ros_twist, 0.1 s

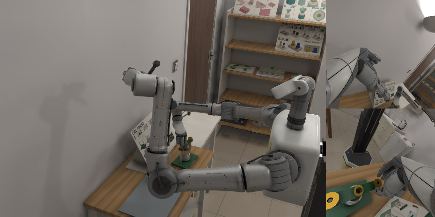R 646 -400 158, 0 0 -100, -58 81 0, 33, tips 15 26 134, 26 75 136, 7 76 135, -11 44 71. L 651 109 767, -4 -89 -45, -98 13 -16, 104, tips 9 10 133, 25 -112 135, 7 -113 135, -11 -113 131. Base. Camera 102 1242 1252, 34 -83 -44, -92 -39 3

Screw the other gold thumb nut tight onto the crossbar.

right_twist: {linear: {x: -0.004, y: -0.013, z: -0.014}, angular: {x: 0.00, y: 0.00, z: 0.00}}
right_gripper: {position: 0.030}
right_thumb: {thumb_x: -0.003, thumb_y: 0.030, thumb_z: 0.000}
right_index: {index_x: -0.010, index_y: -0.040, index_z: 0.000}
right_middle: {middle_x: 0.000, middle_y: -0.022, middle_z: -0.004}
right_ring: {ring_x: 0.000, ring_y: 0.000, ring_z: 0.000}
left_twist: {linear: {x: 0.000, y: 0.000, z: 0.000}, angular: {x: 0.00, y: 0.00, z: 0.00}}
left_gripper: {position: 0.104}
left_thumb: {thumb_x: 0.000, thumb_y: 0.000, thumb_z: 0.000}
left_index: {index_x: 0.000, index_y: 0.000, index_z: 0.000}
left_middle: {middle_x: 0.000, middle_y: 0.000, middle_z: 0.000}
left_ring: {ring_x: 0.000, ring_y: 0.000, ring_z: 0.000}
cmd_vel: {linear: {x: 0.000, y: 0.000}, angular: {z: 0.00}}
